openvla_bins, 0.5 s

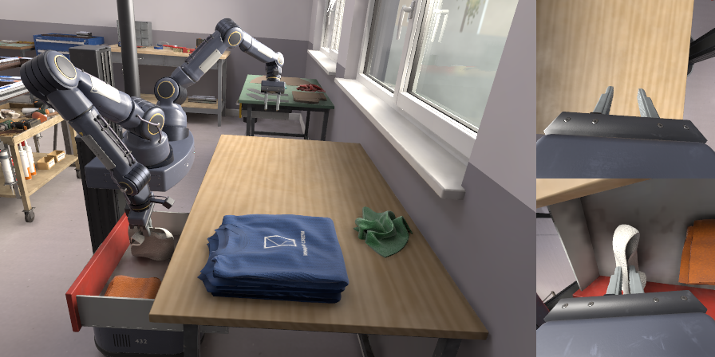R -376 161 1154, -6 71 70, -3 70 -72, 12. L 16 -334 1741, -6 100 -1, -100 -6 -2, 43. Base. Camera 1421, 7 -91 -41

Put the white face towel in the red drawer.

126 162 114 121 128 129 17 128 128 128 128 128 128 100 128 128 128
